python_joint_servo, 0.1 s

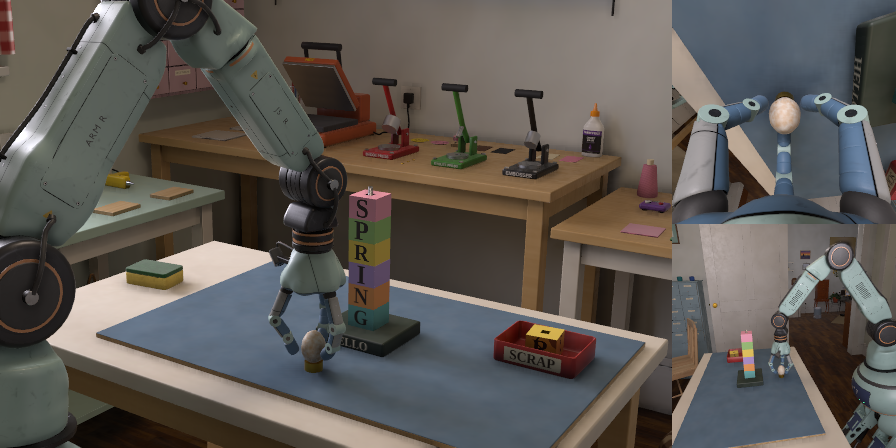R joints 17 22 114 4 37 30, 409 -127 50, 0 0 -100, 65 -76 0, 44, tips 0 -29 147, 26 15 147, -26 15 147. Torso joints 266. Base. Camera -663 -801 586, 83 49 -27, 51 -86 1
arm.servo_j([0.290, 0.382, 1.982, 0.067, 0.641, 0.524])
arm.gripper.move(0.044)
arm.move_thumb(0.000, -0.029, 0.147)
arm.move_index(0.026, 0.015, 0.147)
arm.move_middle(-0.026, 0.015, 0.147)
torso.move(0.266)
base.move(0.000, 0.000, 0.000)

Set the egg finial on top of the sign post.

arm.servo_j([0.290, 0.384, 1.980, 0.067, 0.641, 0.524])
arm.gripper.move(0.035)
arm.move_thumb(0.000, -0.027, 0.147)
arm.move_index(0.024, 0.014, 0.147)
arm.move_middle(-0.024, 0.014, 0.147)
